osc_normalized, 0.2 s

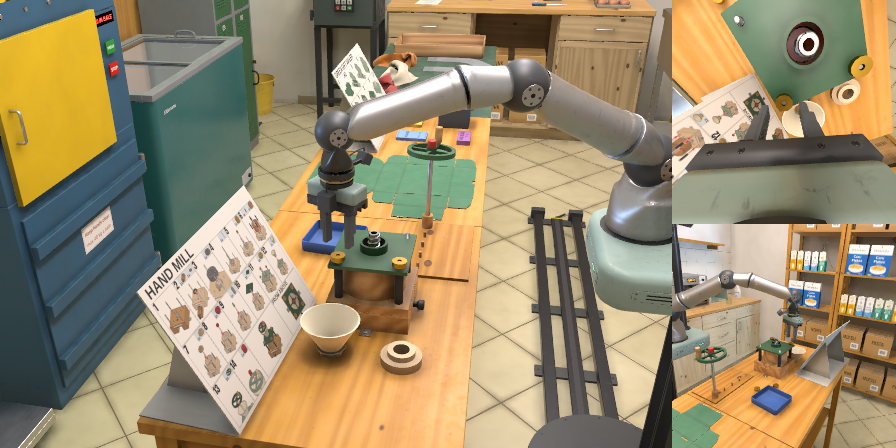R 656 298 196, 0 0 -100, -93 38 0, 42. Base. Camera 382 1473 851, 20 -87 -46, -98 -22 -2

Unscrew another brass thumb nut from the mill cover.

[0.000, 0.014, -0.014, -0.002, 0.001, -0.015, 0.24, 0.000, 0.000, 0.000]
